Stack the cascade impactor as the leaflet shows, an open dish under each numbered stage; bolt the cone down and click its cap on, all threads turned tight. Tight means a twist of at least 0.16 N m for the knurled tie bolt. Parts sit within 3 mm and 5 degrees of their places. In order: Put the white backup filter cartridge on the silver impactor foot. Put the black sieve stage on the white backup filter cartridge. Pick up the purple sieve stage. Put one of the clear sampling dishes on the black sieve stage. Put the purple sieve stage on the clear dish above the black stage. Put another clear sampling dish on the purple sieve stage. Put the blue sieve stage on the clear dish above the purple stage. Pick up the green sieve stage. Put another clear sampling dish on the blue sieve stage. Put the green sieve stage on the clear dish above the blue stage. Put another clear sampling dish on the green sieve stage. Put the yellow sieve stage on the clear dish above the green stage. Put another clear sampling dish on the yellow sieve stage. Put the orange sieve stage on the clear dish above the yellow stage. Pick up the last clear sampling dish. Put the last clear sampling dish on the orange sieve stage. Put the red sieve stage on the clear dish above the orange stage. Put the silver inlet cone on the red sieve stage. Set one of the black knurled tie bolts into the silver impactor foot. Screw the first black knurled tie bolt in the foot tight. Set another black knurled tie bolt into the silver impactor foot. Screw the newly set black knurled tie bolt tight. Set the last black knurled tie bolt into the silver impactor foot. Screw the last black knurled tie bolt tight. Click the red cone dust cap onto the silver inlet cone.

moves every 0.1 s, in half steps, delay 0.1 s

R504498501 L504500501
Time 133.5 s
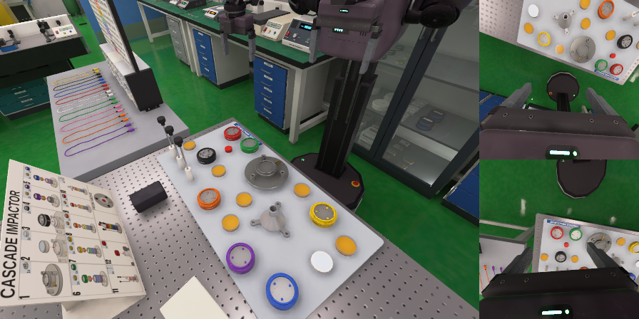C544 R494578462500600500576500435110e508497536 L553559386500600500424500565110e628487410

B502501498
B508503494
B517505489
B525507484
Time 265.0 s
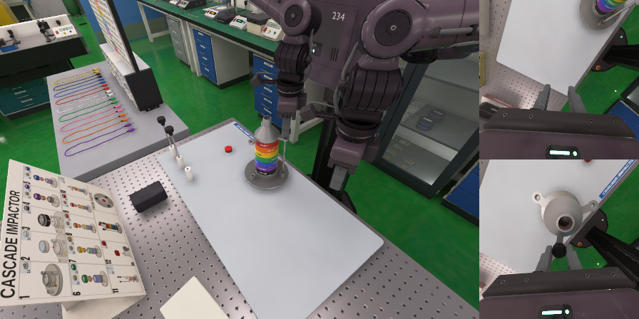C544 R527607387500600500533500595027e487513445 L547600333500600500552500585035e619519325

R499498504500610500500e499504498
R499498504500608502500e503500497
R499498504500610500500e501504496
R499498504500610500500e500502498
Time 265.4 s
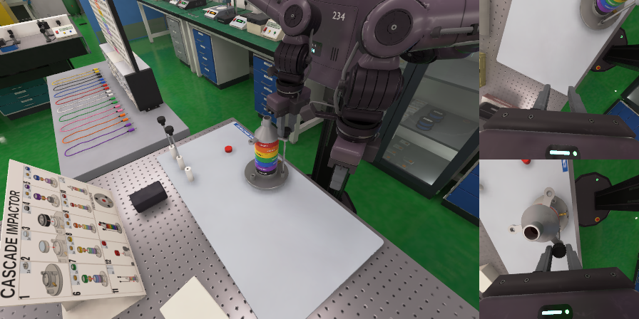C544 R527607387500600500592500540027e486514445 L547600333500600500552500585035e619519325

R499498504500604502510e503500497
R499498504500572500508
R499498504500536500500
hold
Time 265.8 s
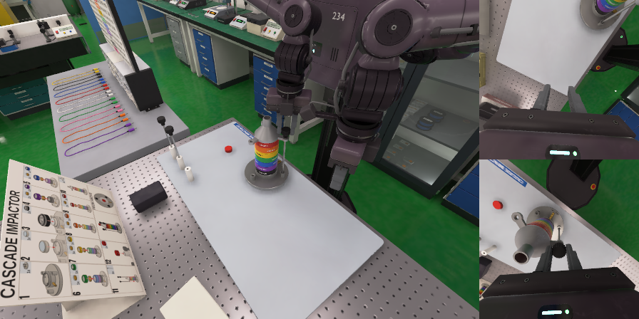C544 R527607387500600500595500470027e486515445 L547600333500600500552500585035e619519325

R503500503500502500500
hold
hold
R501498502
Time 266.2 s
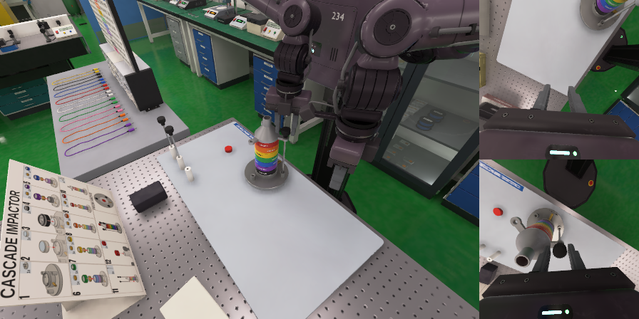C544 R527607387500600500593500464035e486515445 L547600333500600500552500585035e619519325

hold
hold
R499498504500454500500e508484502
R501498504500408500500
R501498502498390501500
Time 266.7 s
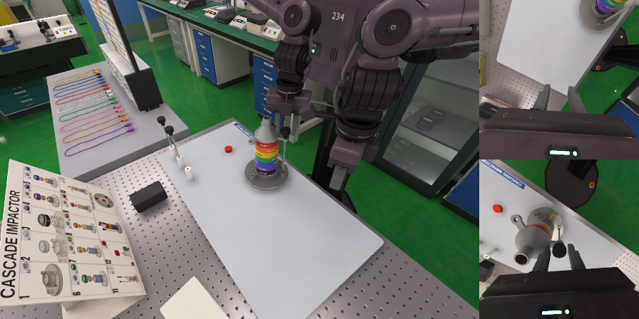C544 R527607387500600500597500477035e487514445 L547600333500600500552500585035e619519325

R501500502498390501500e518472502
R501500502500390500500
R499498504502390500500
R500498502500390500500e524470502
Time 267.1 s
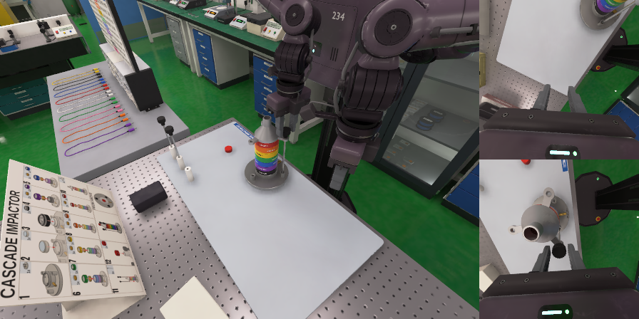C544 R527607387500600500582500557035e490508446 L547600333500600500552500585035e619519325

R500498502500390500500
R501498504500390500500
R501498504500390500500e524474502
R501498502500390500500
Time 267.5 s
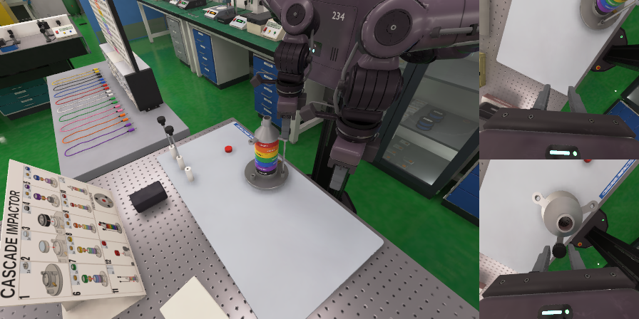C544 R527607387500600500513500599035e495502447 L547600333500600500552500585035e619519325

R500498502498390501500
R501500504498390500500e531474501
R501498504500390500500
R500498502500392500500
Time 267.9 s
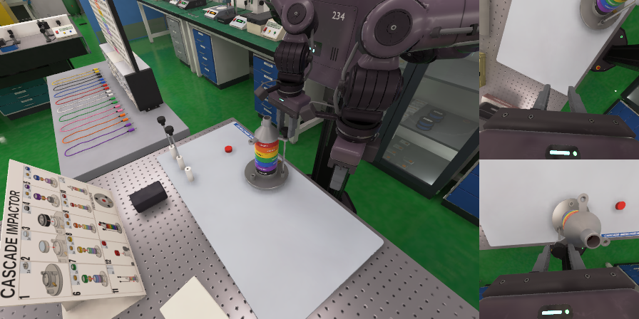C544 R527607387500600500435500576035e501495447 L547600333500600500552500585035e619519325

R501500502500390500500
R501498502500390500500e539478501
R499498504500390500500
R499498504500390500500e525488500
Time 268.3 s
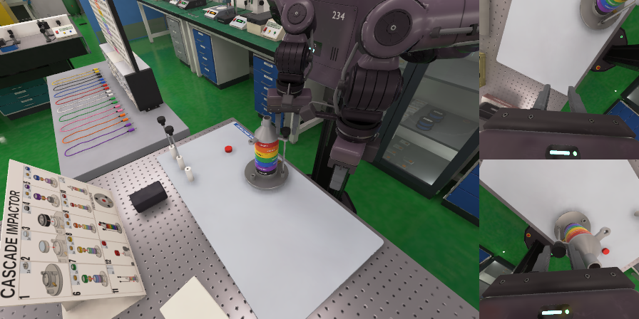C544 R527607387500600500400500503035e509490448 L547600333500600500552500585035e619519325

R501498502498390500500e515494497
R501500502500390500500e503500497
R500498502500390500500e497504497
R500498502500390500500e500500498
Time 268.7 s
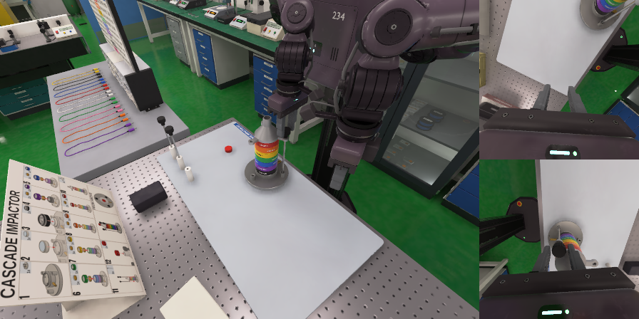C544 R527607387500600500431500428035e513488448 L547600333500600500552500585035e619519325

R500498502500392500500e500500498
R501500504500392500500e497504497
R501498502500396500465e500502498
R501498502500428500500
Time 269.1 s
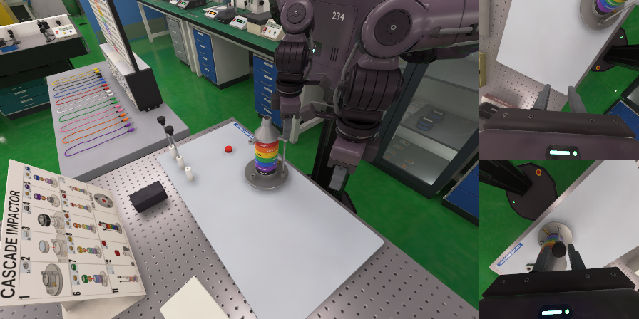C544 R527607387500600500507500400035e512489448 L547600333500600500552500585035e619519325

R501498502500464500500
R501500504500486500500
hold
hold
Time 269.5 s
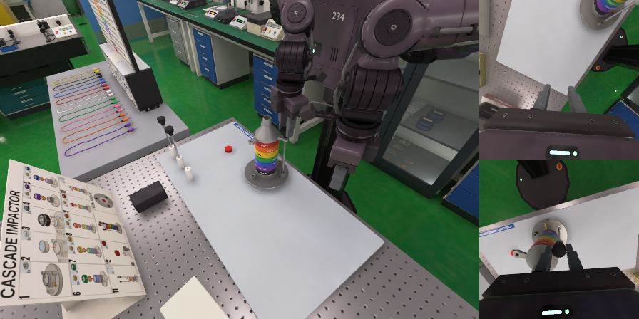C544 R527607387500600500541500409027e514488448 L547600333500600500552500585035e619519325

hold
hold
R499500504500546500500
R499500504500594500500
R499500504498610500500
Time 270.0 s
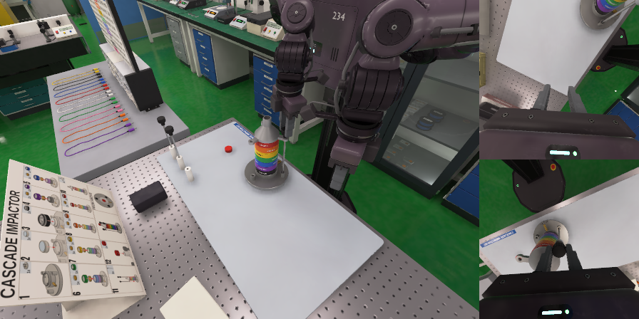C544 R527607387500600500519500402027e512489448 L547600333500600500552500585035e619519325

R501500504498610500500
R500500502500610500500
R500500502500610500500e471524493
R500500502498610500500
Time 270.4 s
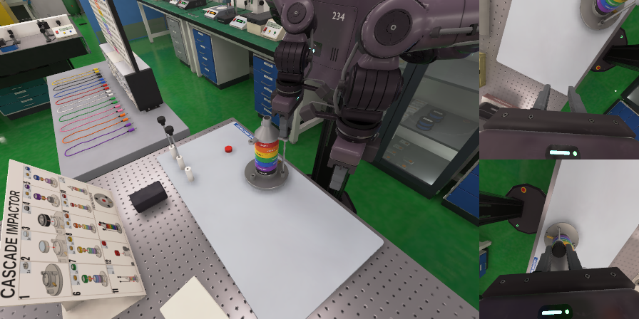C544 R527607387500600500440500420027e504494448 L547600333500600500552500585035e619519325

R500500502500610500500
R500500502500610500500
R500500502498610500500e475526494
R500500502498610500500
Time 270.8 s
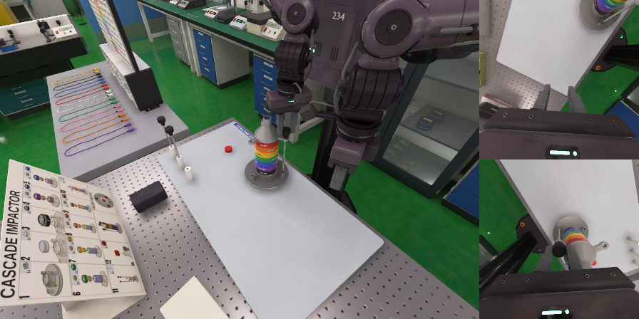C544 R527607387500600500400500491027e497499447 L547600333500600500552500585035e619519325

R500500502500610500500
R500500502500610500500
R500500502498610500500e481528495
R500500502498610500500
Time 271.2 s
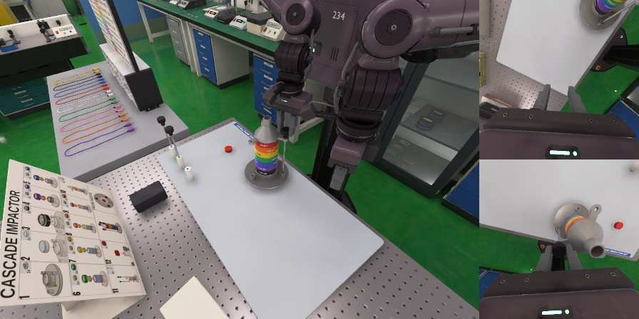C544 R527607387500600500427500568027e492505446 L547600333500600500552500585035e619519325

R500500502500610500500
R499500504500610500500
R499500504498610500500e486526497
R499500504500610500500e493516496
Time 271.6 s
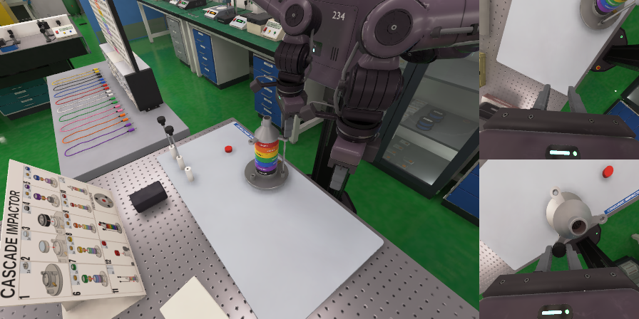C544 R527607387500600500501500600027e487512445 L547600333500600500552500585035e619519325

R499500504500610500500e500504498
R499500504498610500500e502500499
R499500504500608500500e502496499
R499500504500610500500
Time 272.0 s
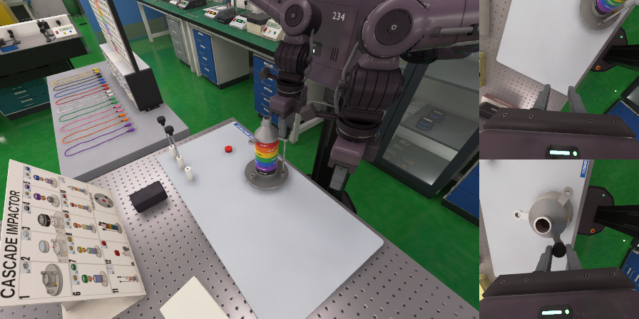C544 R527607387500600500575500567027e487513445 L547600333500600500552500585035e619519325

R499500504500610500500e502500499
R499500504500608500500e502498499
R499500504500602500510
R499500504500572500508
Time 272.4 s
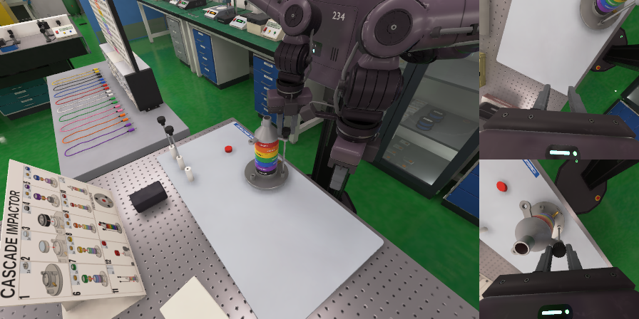C544 R527607387500600500600500490027e486514445 L547600333500600500552500585035e619519325

R499500504500536500500
R499500504500514500500
hold
hold
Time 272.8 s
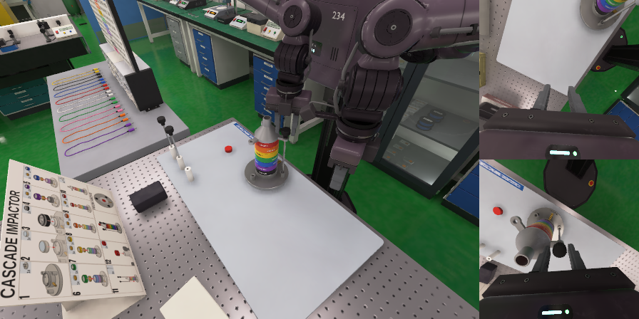C544 R527607387500600500594500465035e485517445 L547600333500600500552500585035e619519325

hold
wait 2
R501498502500456502500e511484498
R501498502500412502500
R501498504500396500500e514474503
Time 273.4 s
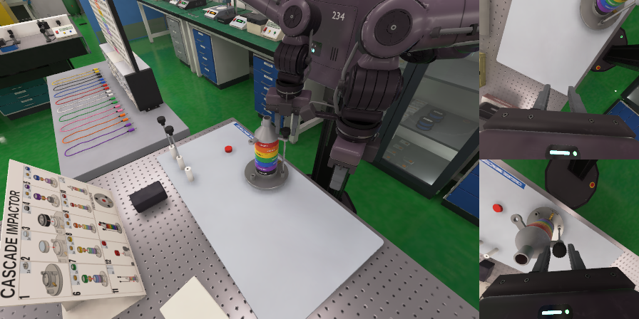C544 R527607387500600500597500477035e486515445 L547600333500600500552500585035e619519325

R501500504500394500500
R501500504500396500500e518474502
R501498502500396500500
R500498502500396500500
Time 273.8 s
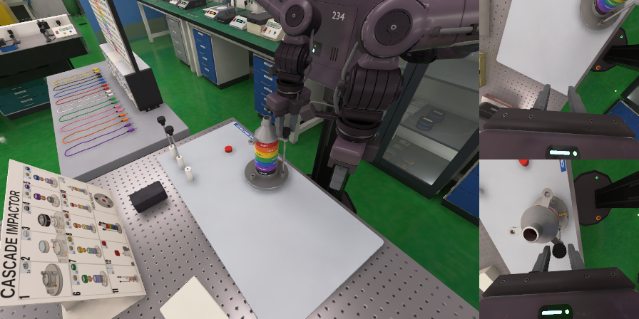C544 R527607387500600500584500554035e489509445 L547600333500600500552500585035e619519325

R501498502500396500500e520474501
R501498504500396500500
R501498504500396500500
R501500504500396500500e525474500
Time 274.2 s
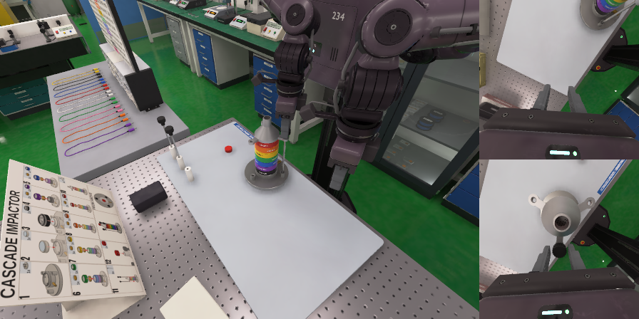C544 R527607387500600500521500598035e493504446 L547600333500600500552500585035e619519325

R500500502500396502500
R500498502500396502500
R501498502500396500500e528476503
R501498504500396500500
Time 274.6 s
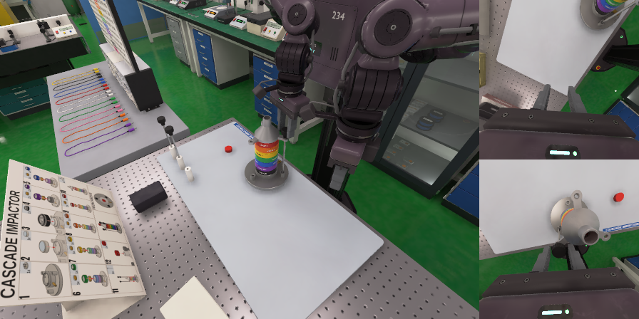C544 R527607387499600500445500584035e499498447 L547600333500600500552500585035e619519325

R501498504500396500500
R501500502500396500500e531478499
R500500502500396500500
R500498502500396500500
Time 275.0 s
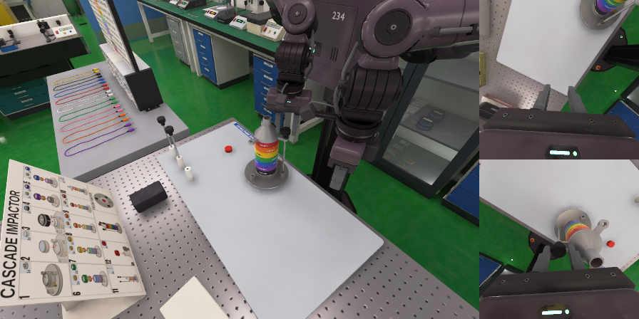C544 R527607387499600500402499520035e506493447 L547600333500600500552500585035e619519325

R501498502500396500500e535482500
R499498504500396500500e525488500
R501498504500396500500e513496499
R501500504500396500500e501502496
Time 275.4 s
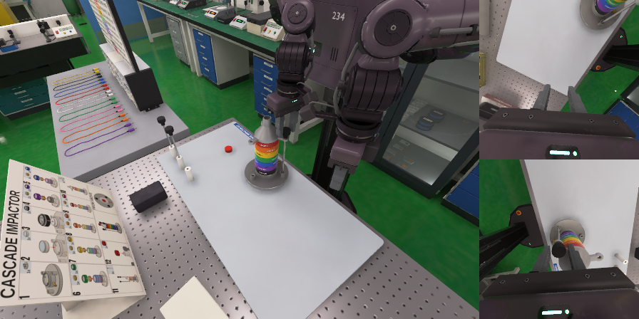C544 R527607387499600500417499444035e512489448 L547600333500600500552500585035e619519325

R500500502500396500500e495504497
R500498502500396500500e499502496
R501498502500402500465e497504497
R501498504500432500500
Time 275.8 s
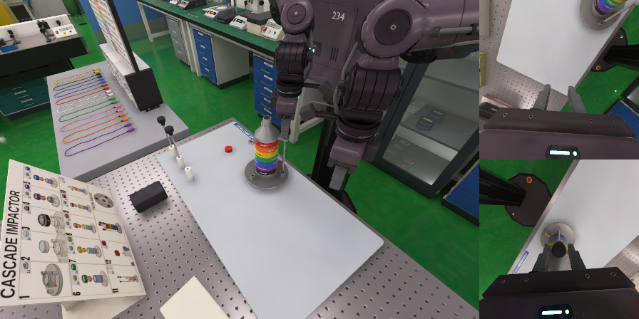C544 R527607387500600499481499402035e512489448 L547600333500600500552500585035e619519325

R501498502500466500500
R501498502500488500500
hold
hold
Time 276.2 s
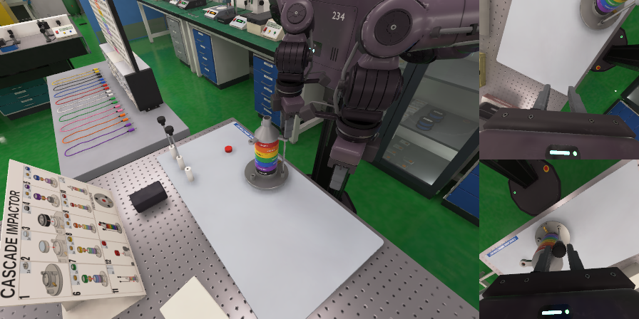C544 R527607387500600500515500401027e513488448 L547600333500600500552500585035e619519325

hold
hold
R499500504500544500500
R499500504500588500500
R499500504500604500500
